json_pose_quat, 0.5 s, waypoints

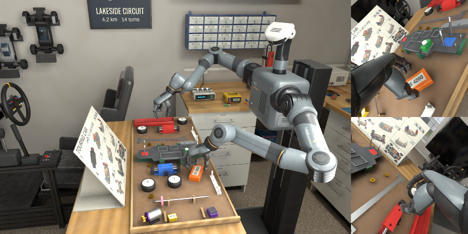R 605 -191 134, 0 0 -100, 98 21 0, 29, tips 17 15 123, 26 77 124, 6 44 75, -13 41 67. L 473 213 60, 1 0 -100, -92 40 -1, 61, tips 17 -8 124, 27 -85 125, 6 -85 125, -13 -40 67. Base. Camera 669 1166 737, -10 -91 -41, -99 10 1
{"right": {"position": [0.605, -0.191, 0.134], "rotation": [0.002, -0.627, -0.779, -0.001], "gripper": 0.029, "thumb": [0.017, 0.015, 0.123], "index": [0.026, 0.077, 0.124], "middle": [0.006, 0.044, 0.075], "ring": [-0.013, 0.041, 0.067]}, "left": {"position": [0.473, 0.213, 0.060], "rotation": [0.003, -0.546, 0.838, -0.003], "gripper": 0.061, "thumb": [0.017, -0.008, 0.124], "index": [0.027, -0.085, 0.125], "middle": [0.006, -0.085, 0.125], "ring": [-0.013, -0.040, 0.067]}, "base": [0.000, 0.000, 0.000]}

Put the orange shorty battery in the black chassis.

{"right": {"thumb": [0.017, 0.014, 0.123], "middle": [0.006, 0.043, 0.075]}, "left": {"position": [0.471, 0.212, 0.033], "rotation": [0.002, -0.547, 0.837, -0.003]}}
